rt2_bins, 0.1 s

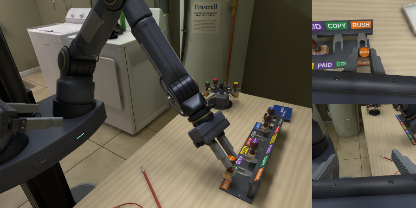R 293 -79 267, 12 88 -45, 99 -11 5, 110. L 659 170 94, 70 -15 -70, -21 -98 0, 22. Camera 745 -271 512, -50 71 -49, 83 55 -6

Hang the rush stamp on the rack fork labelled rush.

0 128 128 128 128 128 128 0 131 128 128 128 128 128 255
